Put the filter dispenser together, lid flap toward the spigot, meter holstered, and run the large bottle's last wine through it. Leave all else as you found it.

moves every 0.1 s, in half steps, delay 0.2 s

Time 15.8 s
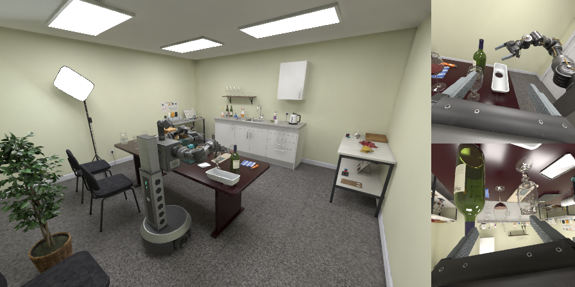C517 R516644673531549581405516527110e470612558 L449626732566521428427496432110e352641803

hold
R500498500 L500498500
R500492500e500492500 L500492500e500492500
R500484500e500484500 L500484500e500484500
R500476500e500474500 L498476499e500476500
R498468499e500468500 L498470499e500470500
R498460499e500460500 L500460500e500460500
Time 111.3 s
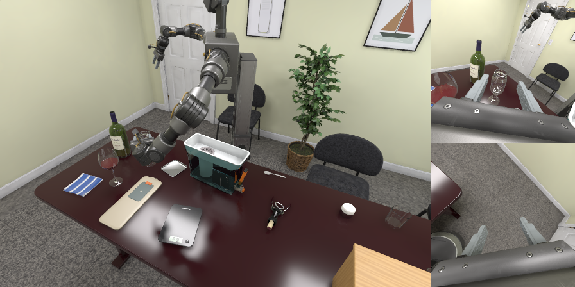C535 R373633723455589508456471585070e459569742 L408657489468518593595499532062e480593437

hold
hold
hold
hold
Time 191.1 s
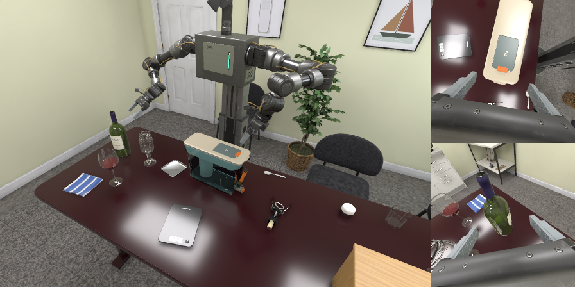C535 R361673581431558456447500585110e381618672 L541643471464591521552501586110e618574489

hold
hold
hold
hold
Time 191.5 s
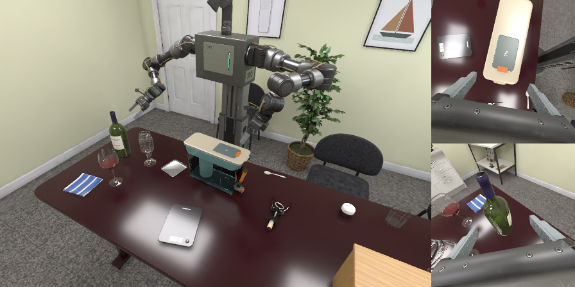C535 R361673581431558456447500585110e381618672 L541643471464591521552501586110e618574489

hold
hold
hold
hold
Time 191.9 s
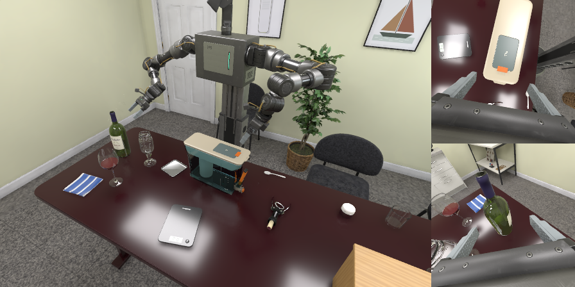C535 R361673581431558456447500585110e381618672 L541643471464591521552501586110e618574489

hold
hold
hold
hold
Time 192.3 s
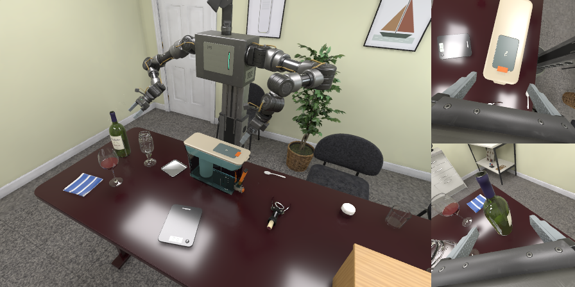C535 R361673581431558456447500585110e381618672 L541643471464591521552501586110e618574489

hold
hold
hold
hold
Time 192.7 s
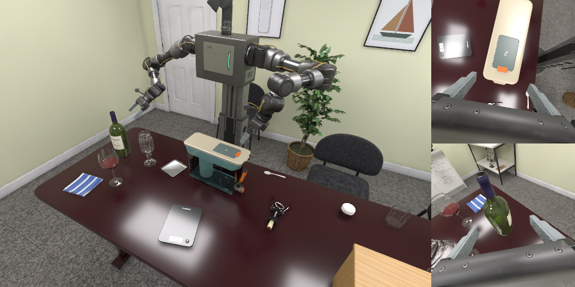C535 R361673581431558456447500585110e381618672 L541643471464591521552501586110e618574489

hold
hold
hold
hold
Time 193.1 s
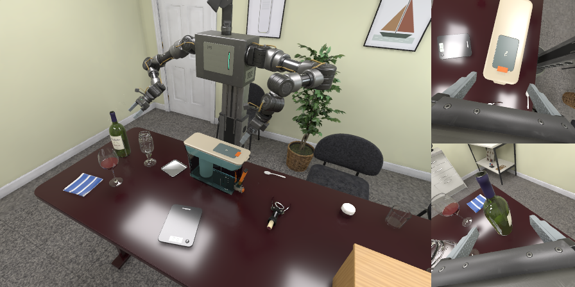C535 R361673581431558456447500585110e381618672 L541643471464591521552501586110e618574489

hold
hold
hold
hold
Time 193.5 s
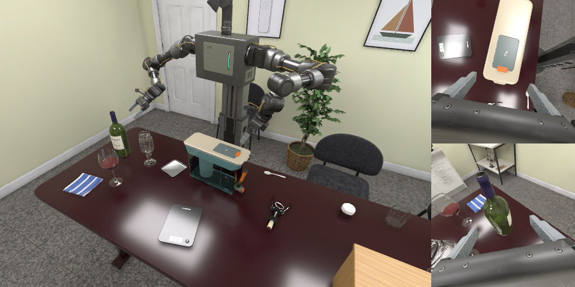C535 R361673581431558456447500585110e381618672 L541643471464591521552501586110e618574489

hold
hold
hold
hold
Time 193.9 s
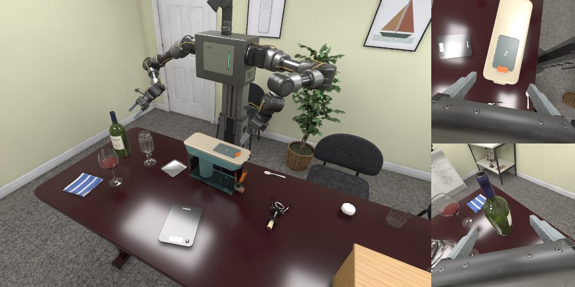C535 R361673581431558456447500585110e381618672 L541643471464591521552501586110e618574489

hold
hold
hold
hold
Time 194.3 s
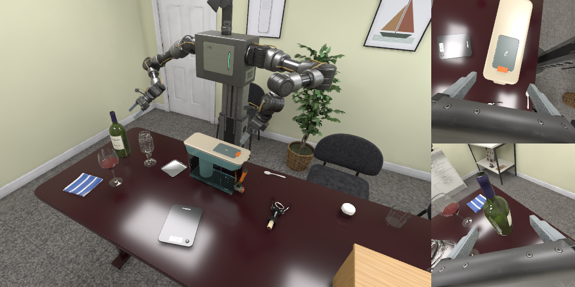C535 R361673581431558456447500585110e381618672 L541643471464591521552501586110e618574489

hold
hold
hold
hold
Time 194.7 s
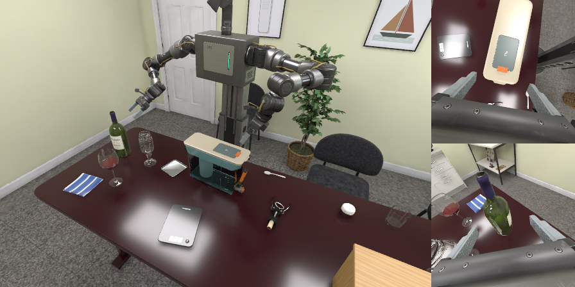C535 R361673581431558456447500585110e381618672 L541643471464591521552501586110e618574489

hold
hold
hold
hold
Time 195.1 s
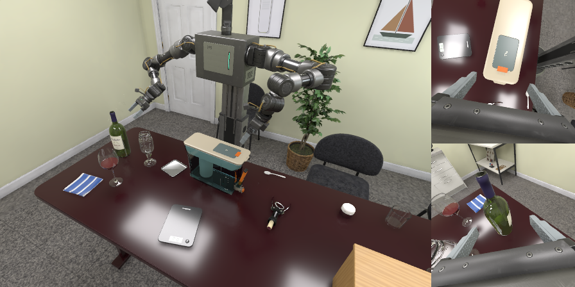C535 R361673581431558456447500585110e381618672 L541643471464591521552501586110e618574489

hold
hold
hold
hold
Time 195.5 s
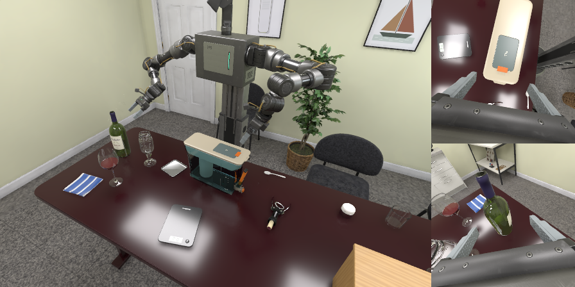C535 R361673581431558456447500585110e381618672 L541643471464591521552501586110e618574489

hold
hold
hold
hold
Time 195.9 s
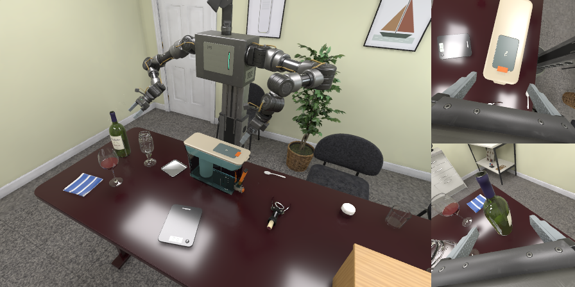C535 R361673581431558456447500585110e381618672 L541643471464591521552501586110e618574489

hold
hold
hold
hold
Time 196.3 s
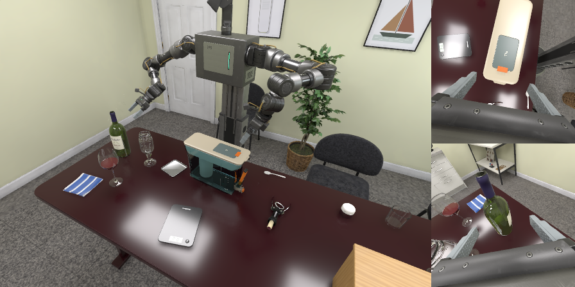C535 R361673581431558456447500585110e381618672 L541643471464591521552501586110e618574489

hold
hold
hold
hold
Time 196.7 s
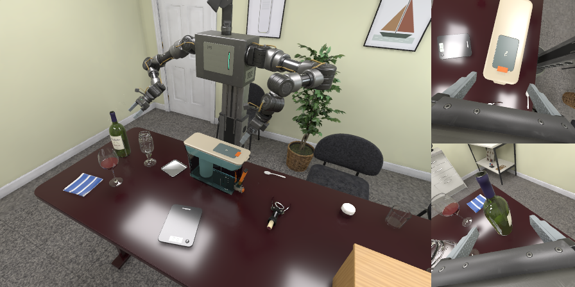C535 R361673581431558456447500585110e381618672 L541643471464591521552501586110e618574489

done
